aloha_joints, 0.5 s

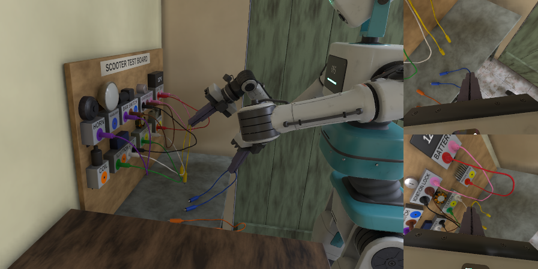R joints 35 19 -33 116 4 -97 102, 583 -169 990, 75 -8 -66, -62 -42 -66, 2. L joints 75 5 -102 103 46 -73 63, 415 -99 845, 39 -22 -89, -67 -74 -11, 2. Torso joints 390. Base. Camera 372 908 1320, 15 -93 -33, -98 -17 3
[1.309, 0.095, -1.780, 1.797, 0.799, -1.279, 1.101, 0.01, 0.607, 0.330, -0.583, 2.029, 0.071, -1.689, 1.788, 0.02, 0.390, 0.000, 0.000, 0.000]

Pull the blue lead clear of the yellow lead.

[1.143, -0.058, -1.876, 1.586, 0.705, -1.189, 1.149, 0.00, 0.620, 0.325, -0.603, 1.985, 0.045, -1.643, 1.816, 0.00, 0.391, 0.000, 0.000, 0.000]
